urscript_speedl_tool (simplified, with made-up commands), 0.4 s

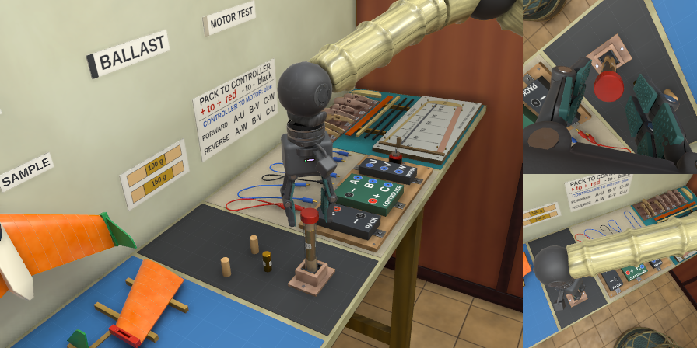R 47 490 734, 0 100 0, -100 0 -9, 54. Camera 1518, -4 49 87, 100 8 0

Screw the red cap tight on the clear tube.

speedl(in_tool([0.001, -0.011, -0.115, 0.00, 0.00, -0.20]), a=5)
rq_move(133)
